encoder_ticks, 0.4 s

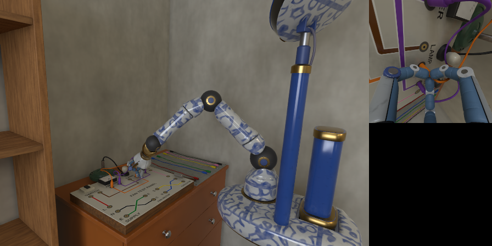R joints -17 40 13 97 -76 32 110, 659 186 971, 63 -14 -76, 70 -32 64, 6, tips 0 -12 131, 8 3 131, -11 5 132. Torso joints 573. Base. Camera -158 940 1439, 55 -81 -18, -82 -57 4
1852,2503,2195,3146,1182,2418,3299,6,0,-12,131,8,3,131,-11,5,132,573,0,0,2048

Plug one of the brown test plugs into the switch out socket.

1847,2424,2219,3202,1227,2446,3276,18,0,-16,132,15,8,132,-15,10,133,573,0,0,2048
